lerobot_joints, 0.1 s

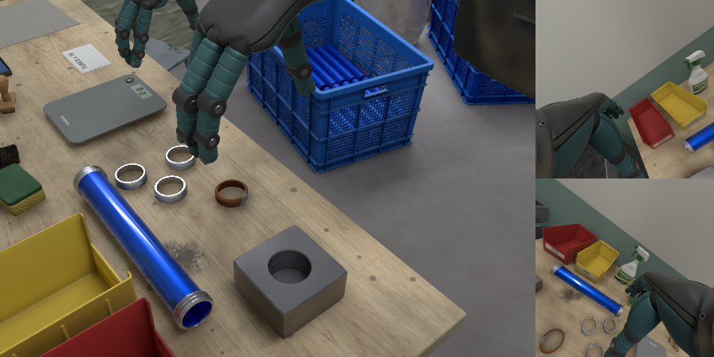R joints -10 122 17 117 96 -50 43, 517 -342 272, 0 0 -100, 100 0 0, 96, tips 15 -12 123, 21 106 124, 4 106 125, -13 107 122. L joints 104 13 -66 68 62 -98 48, 637 34 417, 0 0 -100, -100 0 0, 96, tips 15 12 123, 21 -106 124, 4 -106 125, -13 -107 122. Torso joints 369. Camera 854 336 672, -45 -59 -67, -79 62 0
{"right_j1.pos": -10.4, "right_j2.pos": 122.4, "right_j3.pos": 16.5, "right_j4.pos": 116.8, "right_j5.pos": 96.0, "right_j6.pos": -49.6, "right_j7.pos": 42.7, "right_grip.pos": 100, "right_thumb_x.pos": 14.9, "right_thumb_y.pos": -12.0, "right_thumb_z.pos": 123.1, "right_index_x.pos": 21.1, "right_index_y.pos": 105.6, "right_index_z.pos": 124.3, "right_middle_x.pos": 3.9, "right_middle_y.pos": 106.3, "right_middle_z.pos": 125.3, "right_ring_x.pos": -12.6, "right_ring_y.pos": 106.7, "right_ring_z.pos": 121.6, "left_j1.pos": 104.3, "left_j2.pos": 12.9, "left_j3.pos": -66.2, "left_j4.pos": 67.8, "left_j5.pos": 62.4, "left_j6.pos": -97.5, "left_j7.pos": 48.5, "left_grip.pos": 100, "left_thumb_x.pos": 15.1, "left_thumb_y.pos": 12.0, "left_thumb_z.pos": 123.1, "left_index_x.pos": 21.1, "left_index_y.pos": -105.7, "left_index_z.pos": 124.2, "left_middle_x.pos": 4.0, "left_middle_y.pos": -106.2, "left_middle_z.pos": 125.3, "left_ring_x.pos": -12.5, "left_ring_y.pos": -106.9, "left_ring_z.pos": 121.5, "t1.pos": 369.2}

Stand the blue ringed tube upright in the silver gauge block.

{"right_j1.pos": -10.4, "right_j2.pos": 122.4, "right_j3.pos": 16.5, "right_j4.pos": 116.8, "right_j5.pos": 96.0, "right_j6.pos": -49.6, "right_j7.pos": 42.7, "right_grip.pos": 100, "right_thumb_x.pos": 14.9, "right_thumb_y.pos": -11.0, "right_thumb_z.pos": 123.1, "right_index_x.pos": 21.1, "right_index_y.pos": 104.6, "right_index_z.pos": 124.3, "right_middle_x.pos": 3.9, "right_middle_y.pos": 105.3, "right_middle_z.pos": 125.3, "right_ring_x.pos": -12.6, "right_ring_y.pos": 105.7, "right_ring_z.pos": 121.6, "left_j1.pos": 104.3, "left_j2.pos": 12.9, "left_j3.pos": -66.2, "left_j4.pos": 67.8, "left_j5.pos": 62.4, "left_j6.pos": -97.5, "left_j7.pos": 48.5, "left_grip.pos": 100, "left_thumb_x.pos": 15.1, "left_thumb_y.pos": 12.0, "left_thumb_z.pos": 123.1, "left_index_x.pos": 21.1, "left_index_y.pos": -105.7, "left_index_z.pos": 124.2, "left_middle_x.pos": 4.0, "left_middle_y.pos": -106.2, "left_middle_z.pos": 125.3, "left_ring_x.pos": -12.5, "left_ring_y.pos": -106.9, "left_ring_z.pos": 121.5, "t1.pos": 369.2}
